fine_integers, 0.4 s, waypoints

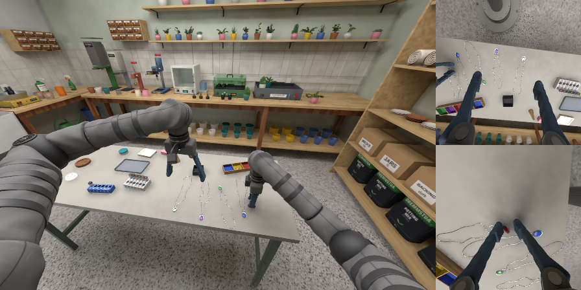R 554 -59 15, 1 0 -100, -100 0 -1, 26. L 481 218 210, 0 0 -100, 0 100 0, 124. Camera 107 17 626, 81 16 -56, 19 -98 0
55397,-5947,1495,-22189,22162,-93,2555,48054,21843,20987,-7,31409,-2,12400

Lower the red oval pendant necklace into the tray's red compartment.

55446,-5964,1090,-22333,22126,-28,2,48078,21838,20981,-7,31411,-3,12400
